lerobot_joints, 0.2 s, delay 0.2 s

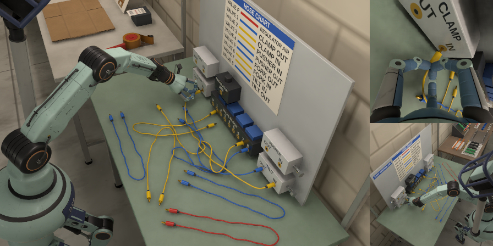R joints -50 48 75 102 -33 -22, 545 506 36, 71 15 -68, 51 -77 37, 2, tips 0 -10 132, 6 3 129, -7 7 133. Torso joints 220. Base. Camera 485 -798 1105, 1 72 -70, 100 -2 0
{"j1.pos": -49.8, "j2.pos": 48.3, "j3.pos": 74.8, "j4.pos": 101.8, "j5.pos": -32.9, "j6.pos": -22.2, "grip.pos": 1, "thumb_x.pos": 0.0, "thumb_y.pos": -9.5, "thumb_z.pos": 132.4, "index_x.pos": 6.2, "index_y.pos": 3.4, "index_z.pos": 129.1, "middle_x.pos": -7.2, "middle_y.pos": 7.1, "middle_z.pos": 133.3, "t1.pos": 220.2, "forward.pos": 0.0, "left.pos": 0.0, "turn_left.pos": 0.0}

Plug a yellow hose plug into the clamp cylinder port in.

{"j1.pos": -49.7, "j2.pos": 48.5, "j3.pos": 74.4, "j4.pos": 102.0, "j5.pos": -32.9, "j6.pos": -22.5, "grip.pos": 0, "thumb_x.pos": 0.0, "thumb_y.pos": -3.7, "thumb_z.pos": 129.0, "index_x.pos": 3.2, "index_y.pos": 2.3, "index_z.pos": 127.9, "middle_x.pos": 0.2, "middle_y.pos": 0.0, "middle_z.pos": 126.8, "t1.pos": 220.2, "forward.pos": 0.3, "left.pos": 0.1, "turn_left.pos": 0.0}
